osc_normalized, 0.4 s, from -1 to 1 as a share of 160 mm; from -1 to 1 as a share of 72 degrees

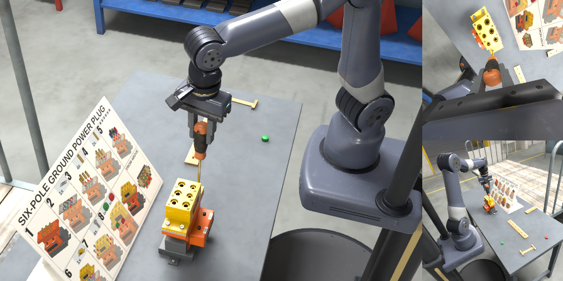R 407 266 1119, 0 0 -100, 98 -20 0, 31. Base. Camera 187 1100 1893, 17 -72 -68, -96 -27 4

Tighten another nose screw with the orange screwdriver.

[-0.008, 0.017, -0.001, 0.001, 0.002, -0.714, 0.61, 0.000, 0.000, 0.000]
